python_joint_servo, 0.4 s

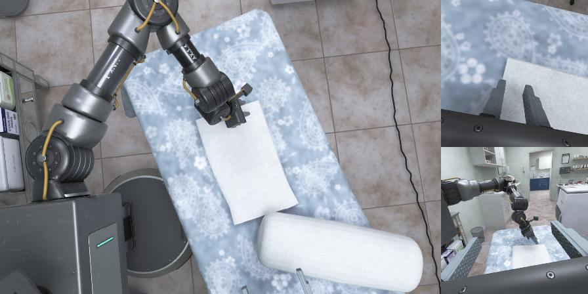R joints 67 39 -49 107 -43 37 -114, 479 -47 1176, -23 97 -7, 96 24 14, 110. L joints 95 59 -122 123 -54 -41 -21, 496 398 846, 49 11 -86, 24 -97 1, 28. Torso joints 715. Camera 393 186 1872, 1 9 -100, 99 -11 0
right.servo_j([1.173, 0.672, -0.857, 1.862, -0.743, 0.652, -1.985])
right.gripper.move(0.110)
left.servo_j([1.660, 1.034, -2.132, 2.140, -0.936, -0.711, -0.373])
left.gripper.move(0.028)
torso.move(0.715)

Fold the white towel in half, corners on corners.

right.servo_j([1.173, 0.672, -0.858, 1.861, -0.744, 0.652, -1.986])
left.servo_j([1.636, 1.046, -2.126, 2.110, -0.885, -0.703, -0.428])
left.gripper.move(0.042)
